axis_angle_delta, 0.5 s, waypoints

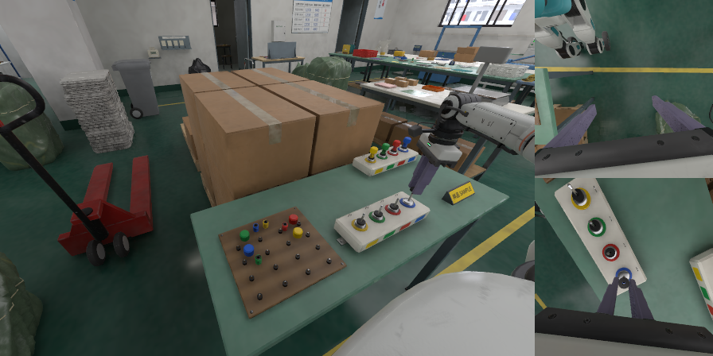R 293 -745 106, 0 0 -100, 70 -71 0, 24. L 417 342 281, 0 0 -100, 0 100 0, 128. Base. Camera 142 -50 528, 66 -46 -59, -58 -82 0

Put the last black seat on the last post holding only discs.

right position: 0.0 0.0 -0.4; gripper: 1.8
left position: 0.0 0.0 0.0
base: 0.0 0.0 0.0
